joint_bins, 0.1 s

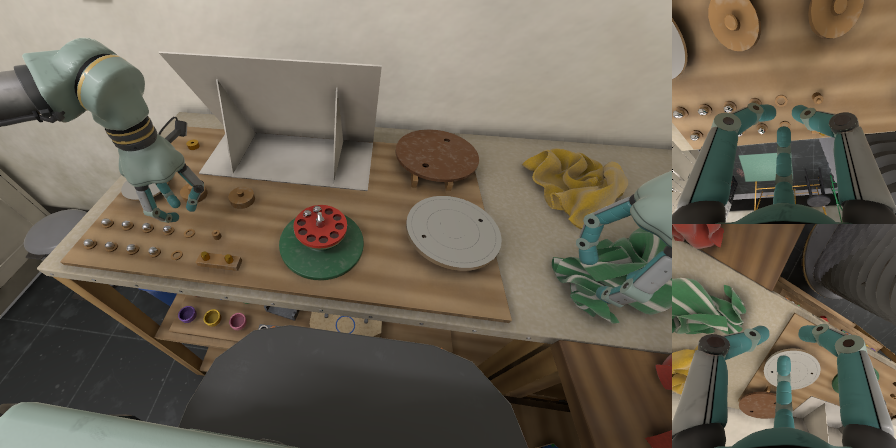R joints 103 65 -75 133 -116 133 113, 325 -293 1047, 0 0 -100, 0 100 0, 40, tips 0 -28 146, 24 14 147, -24 14 147. L joints 112 64 -113 111 -113 101 -54, 438 360 947, 0 -1 -100, 39 -92 1, 22, tips 0 19 146, 17 -9 146, -16 -10 146. Torso joints 327. Base. Head 8 50. Camera 101 11 1357, 63 9 -77, 14 -99 0

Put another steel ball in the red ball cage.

128 128 128 128 128 128 128 72 128 128 128 128 128 128 128 128 128 123 132 127 126 126 123 129 39 128 128 128 128 128 128 128 128 128 128 128 128 128 128 128
